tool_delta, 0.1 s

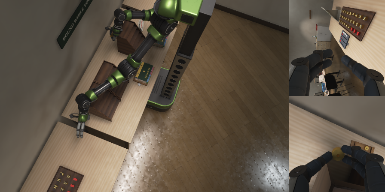R -151 1502 1078, -34 92 22, -9 -26 96, 17, tips 0 -17 144, 12 17 146, -12 17 146. L -305 1423 250, -12 37 -92, -1 93 38, 18, tips 0 18 146, 12 -17 147, -12 -17 147. Base. Camera 1723, 7 94 35, 100 -7 0

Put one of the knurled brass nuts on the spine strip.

R504461487495516444485t500510496i500492497m500493497 L500500500500500500499t500500500i500500500m500500500 B500500500
